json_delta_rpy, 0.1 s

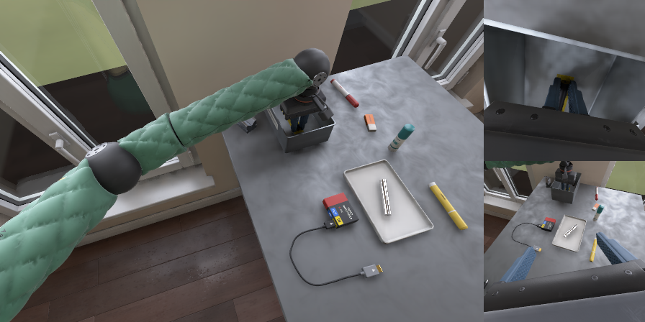R 610 -519 245, 53 62 -58, 83 -51 22, 110. L 933 -140 18, 0 0 -100, -55 83 0, 15. Camera 441 -154 604, 48 21 -85, 30 -95 -6

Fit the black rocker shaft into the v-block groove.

{"left": {"position": {"x": 0.1, "y": 0.2, "z": 7.8}, "rotation": {"roll": -0.6, "pitch": -0.1, "yaw": 0.5}, "grip": 0.00}}
